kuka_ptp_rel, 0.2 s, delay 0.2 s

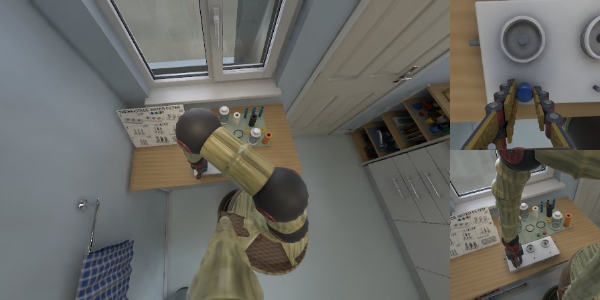R joints -63 28 47 95 -1 10 47, 235 400 63, 0 0 -100, 29 -96 0, 24. Torso joints 395. Camera 30 210 1059, 35 7 -93, 20 -98 0

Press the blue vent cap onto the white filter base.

PTP_REL {A1 0.01, A2 -0.02, A3 0.05, A4 -0.04, A5 0.06, A6 0.01, A7 -0.07}
GRIP(39.8)
